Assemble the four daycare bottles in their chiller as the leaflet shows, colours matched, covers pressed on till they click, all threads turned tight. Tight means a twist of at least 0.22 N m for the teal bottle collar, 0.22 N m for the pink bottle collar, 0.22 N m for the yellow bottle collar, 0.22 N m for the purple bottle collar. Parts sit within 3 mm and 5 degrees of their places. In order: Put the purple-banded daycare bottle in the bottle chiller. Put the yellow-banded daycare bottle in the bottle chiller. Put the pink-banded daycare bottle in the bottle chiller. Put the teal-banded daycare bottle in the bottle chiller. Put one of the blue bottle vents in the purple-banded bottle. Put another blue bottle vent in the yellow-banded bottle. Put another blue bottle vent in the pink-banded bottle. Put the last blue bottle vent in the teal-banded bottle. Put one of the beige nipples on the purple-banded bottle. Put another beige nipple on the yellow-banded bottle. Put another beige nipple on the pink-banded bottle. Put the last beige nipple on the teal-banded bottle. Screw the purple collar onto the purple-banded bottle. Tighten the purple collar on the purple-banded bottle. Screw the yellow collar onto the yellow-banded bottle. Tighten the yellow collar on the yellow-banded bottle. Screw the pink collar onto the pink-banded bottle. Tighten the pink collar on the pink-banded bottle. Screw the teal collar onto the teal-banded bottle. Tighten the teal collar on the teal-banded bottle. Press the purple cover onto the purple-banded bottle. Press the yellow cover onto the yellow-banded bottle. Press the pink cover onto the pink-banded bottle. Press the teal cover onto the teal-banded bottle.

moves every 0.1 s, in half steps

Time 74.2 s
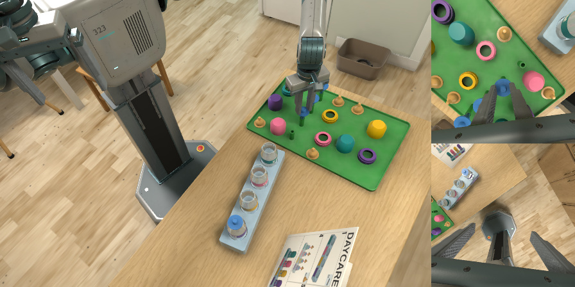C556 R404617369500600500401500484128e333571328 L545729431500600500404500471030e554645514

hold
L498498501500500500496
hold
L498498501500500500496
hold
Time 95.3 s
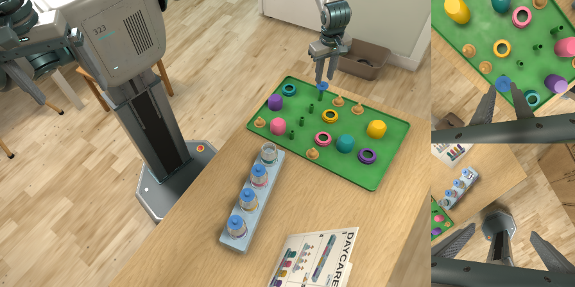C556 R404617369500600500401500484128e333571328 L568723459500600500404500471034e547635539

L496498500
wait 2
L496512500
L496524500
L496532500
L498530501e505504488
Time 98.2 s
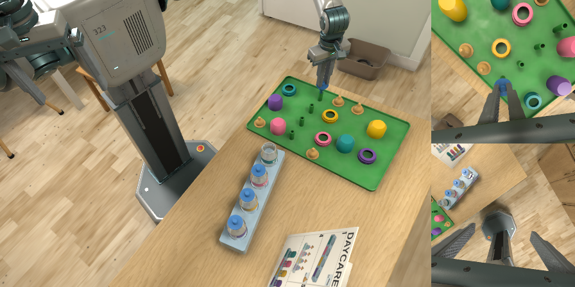C556 R405617369500600500401500484128e333571328 L567726459500600500404500471016e547635539

L494384497
L480370483
L465376464
L444406437
L428440414
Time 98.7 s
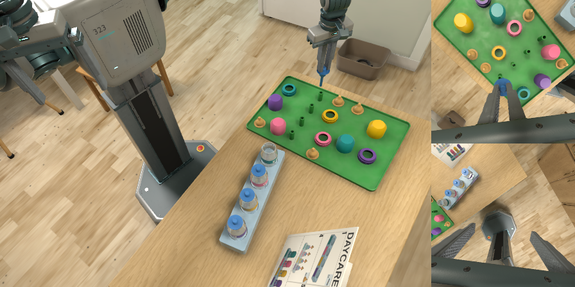C556 R404617369500600500401500484128e333571328 L564704455500600500404500471016e548631538

L415466398e537508403
L408478390500500500500
L406482389
L404484390
L404484390
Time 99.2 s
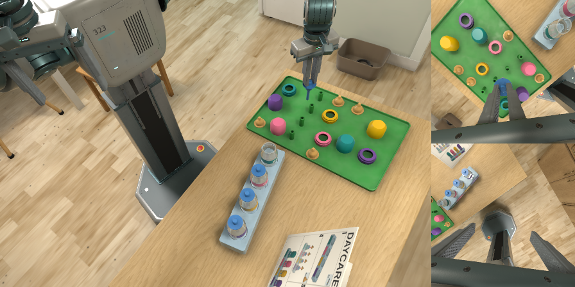C556 R405617369500600500401500484128e333571328 L547699434500600500404500471016e554633519

L403484388e521510364
L405486387e515508357
L405486387e509506358
L406486389e501506355
L406484389
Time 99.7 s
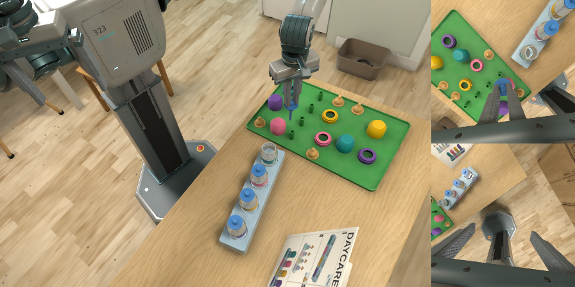C556 R404617369500600500401500484128e333571328 L529697412500600500404500471016e558635491

L405484392
L408488395
L422498412
L442510433
L464514462
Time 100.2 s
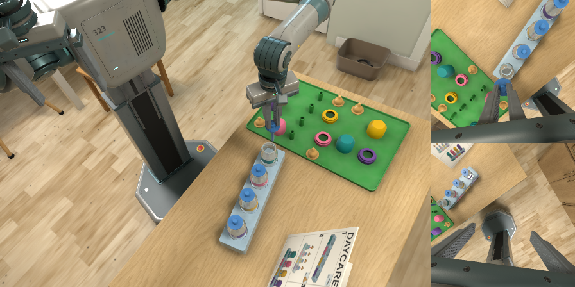C556 R404618368500600500401500484128e333571328 L513695392500600501404500471016e554636466

L482510482
hold
hold
hold
hold
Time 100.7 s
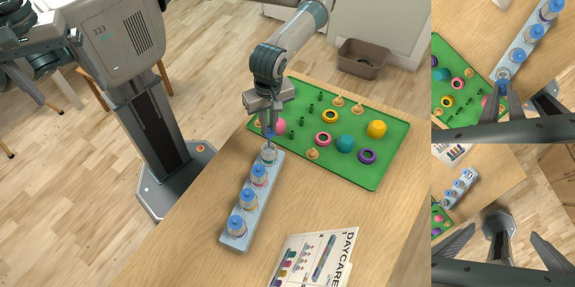C556 R404617369500600500401500484128e333571328 L511697390500600500404500471016e553637463

hold
L499498503
L500498504
L501498506
hold
hold
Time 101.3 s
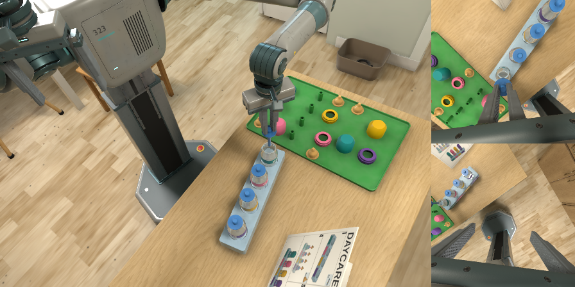C556 R404617369500600500401500484128e333571328 L511697390500600500404500471016e553637463

hold
hold
L498522501
L498548501
L499580503
L499596503e494548505
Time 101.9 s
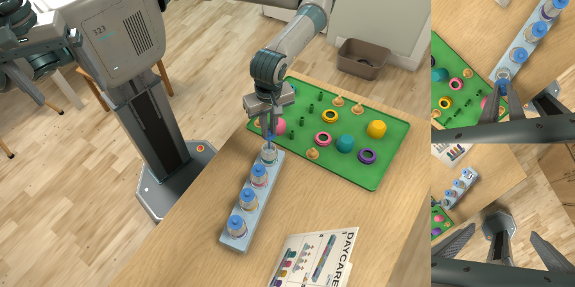C556 R404617369500600500401500484128e333571328 L511703390500600500404500471016e553640464

L499592503
L499576503
L499556503
L499542503
L499526503
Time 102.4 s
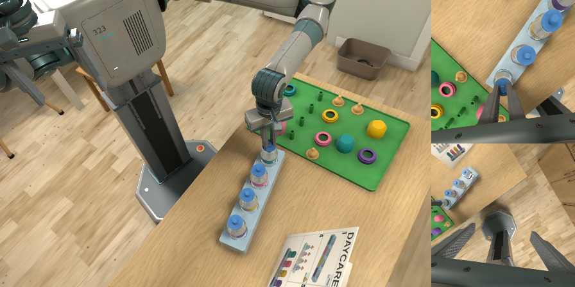C556 R404618369500600500401500484128e333571328 L511718390500600500404500471016e552648465

hold
L498504501
hold
hold
L499500503500500500518
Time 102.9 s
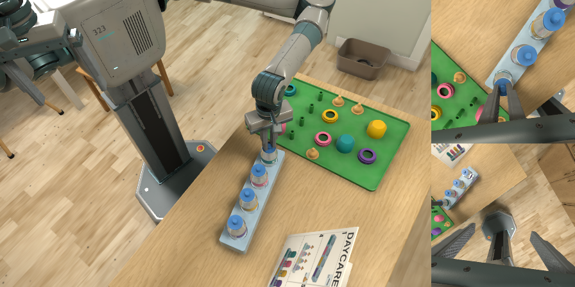C556 R404617369500600500401500484128e333571328 L511719390500600500404500471019e552649465

hold
hold
hold
L499488503500502500500
L499470503500508500500
L508458503500518500500
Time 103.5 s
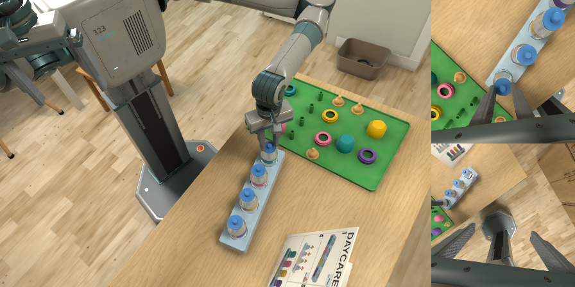C556 R404617369500600500401500484128e333571328 L511718390500600500404500472034e552648465

L525456505500532500500
L543468509500542500500
L557484513500550500500
L562502515500552500500
L565512516500552500500
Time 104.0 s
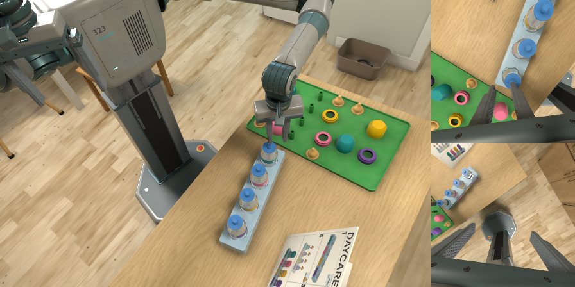C556 R404617369500600500401500484128e333571328 L519713392500600500400500498034e554644469

L564518514500552500508
L566522513499552498500
L563524512499554498500
L564526514499554498500e505498527
L561528513500554500500e504496520
